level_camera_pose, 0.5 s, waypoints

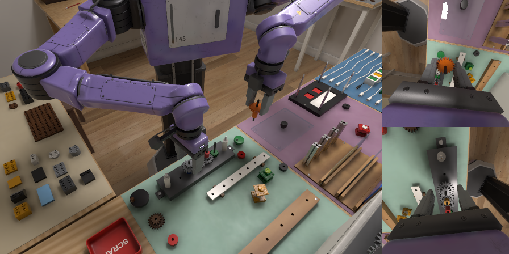R -6 531 394, 1 100 0, -67 1 75, 56. L 193 440 527, 0 100 0, 60 0 -80, 42. Base. Camera 1404, 0 71 71, 100 0 0
R499633348501600500433501575056 L548610382500600500560500420042 B500500500

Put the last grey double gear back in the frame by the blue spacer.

R486621338501600500433500574056 L525610366500600500561501421032
